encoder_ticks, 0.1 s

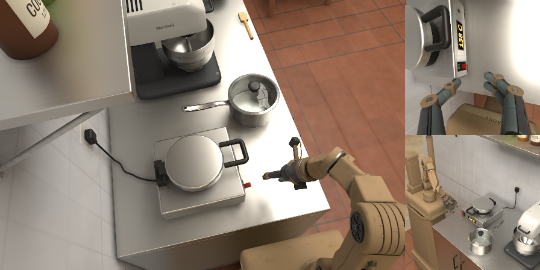R joints 15 7 130 35 47 31, 344 37 1040, 30 41 -86, 0 -90 -43, 37, tips 0 -26 122, 10 26 123, -10 26 123. Torso joints 509. Camera 68 228 1853, 49 -2 -87, -20 -98 -9
2215,2133,3532,2447,2577,2398,37,0,-26,122,10,26,123,-10,26,123,509

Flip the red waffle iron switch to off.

2230,2197,3545,2575,2552,2270,37,0,-26,123,10,26,123,-10,26,123,509
